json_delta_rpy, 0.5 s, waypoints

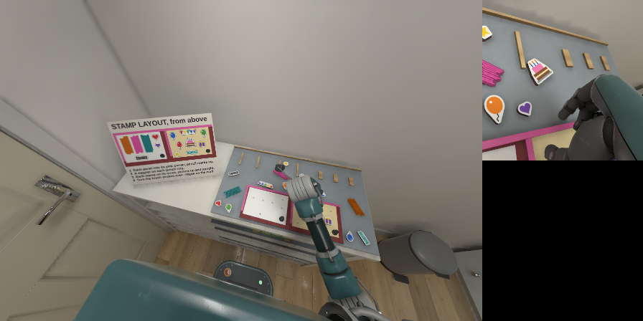R 458 -160 67, -1 0 -100, 77 -63 -1, 21, tips 15 22 125, 15 72 126, 7 43 73, -10 41 63, -21 39 58. Base. Head 14 54. Camera 123 15 696, 57 14 -81, 24 -97 0

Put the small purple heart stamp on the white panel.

{"arm": {"position": {"x": 46.0, "y": 14.7, "z": -17.3}, "rotation": {"roll": 0.2, "pitch": -0.5, "yaw": 18.9}, "grip": 0.21, "thumb": {"thumb_x": 0.1, "thumb_y": 0.1, "thumb_z": 0.2}, "index": {"index_x": 0.0, "index_y": -0.3, "index_z": 0.0}, "middle": {"middle_x": -0.5, "middle_y": 0.0, "middle_z": 0.4}, "ring": {"ring_x": 0.0, "ring_y": -0.1, "ring_z": 2.9}, "little": {"little_x": -0.1, "little_y": 0.0, "little_z": 1.7}}}
